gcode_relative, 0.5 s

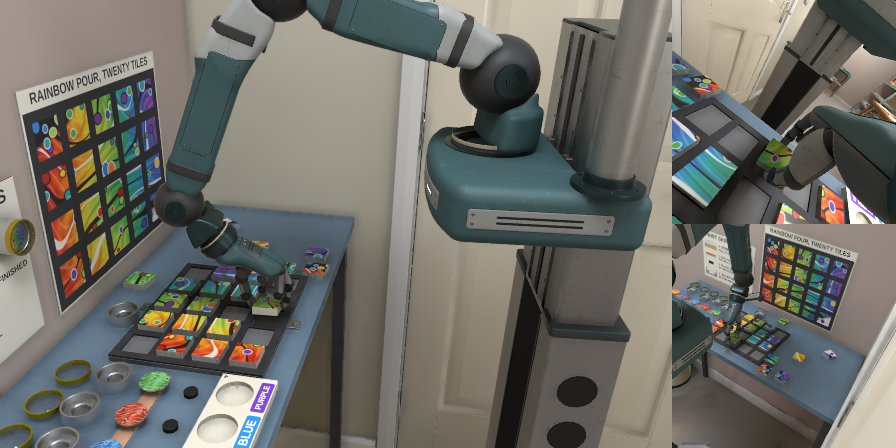R 408 32 45, -6 -15 -99, -100 3 5, 25, tips 15 19 124, 15 74 125, 6 45 63. Base. Camera 227 899 593, 7 -91 -41, -100 -9 2

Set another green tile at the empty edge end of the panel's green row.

G91 G1 X0.4 Y2.2 Z-12.0 A1.1 B-0.1 C1.6 S10.5
